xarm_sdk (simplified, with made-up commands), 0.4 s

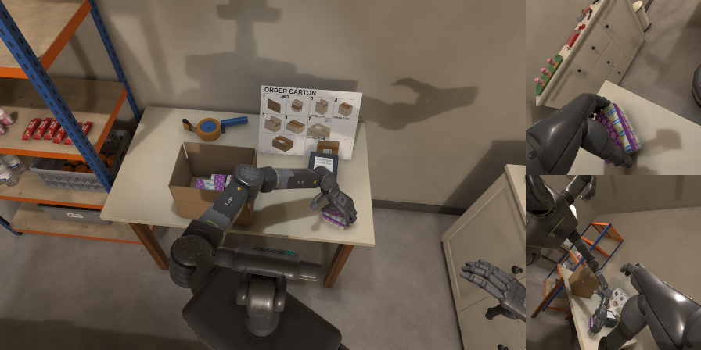R 380 -362 1171, 0 71 -71, 0 71 71, 96, tips 15 -36 106, 21 130 107, 4 131 108, -12 131 105, -30 124 85. L 560 59 839, 7 10 -99, -11 99 10, 94, tips 15 8 124, 21 -102 125, 4 -100 125, -12 -100 122, -28 -96 106. Base. Camera -130 -96 2047, 46 34 -82, 60 -80 0
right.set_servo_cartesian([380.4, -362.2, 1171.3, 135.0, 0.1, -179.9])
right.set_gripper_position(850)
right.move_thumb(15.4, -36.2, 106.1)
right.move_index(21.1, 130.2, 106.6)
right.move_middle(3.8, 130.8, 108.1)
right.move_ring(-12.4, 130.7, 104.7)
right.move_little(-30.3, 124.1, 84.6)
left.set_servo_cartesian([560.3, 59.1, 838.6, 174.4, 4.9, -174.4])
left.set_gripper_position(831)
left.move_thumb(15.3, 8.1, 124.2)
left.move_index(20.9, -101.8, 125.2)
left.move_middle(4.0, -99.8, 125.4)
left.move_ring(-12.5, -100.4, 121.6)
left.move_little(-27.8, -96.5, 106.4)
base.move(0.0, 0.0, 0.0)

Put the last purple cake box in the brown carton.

right.set_servo_cartesian([380.6, -362.1, 1171.3, 135.0, 0.2, -179.9])
right.move_thumb(15.6, -36.2, 106.3)
right.move_index(21.1, 130.7, 106.6)
right.move_middle(4.1, 130.8, 108.7)
right.move_little(-30.2, 125.5, 83.7)
left.set_servo_cartesian([560.7, 58.7, 906.6, 173.5, 7.2, -178.4])
left.set_gripper_position(699)
left.move_thumb(15.3, -8.9, 127.2)
left.move_index(20.6, -92.7, 127.5)
left.move_middle(4.5, -96.2, 125.5)
left.move_ring(-12.4, -97.4, 122.2)
left.move_little(-27.7, -96.4, 106.7)
base.move(0.0, 0.2, 0.0)
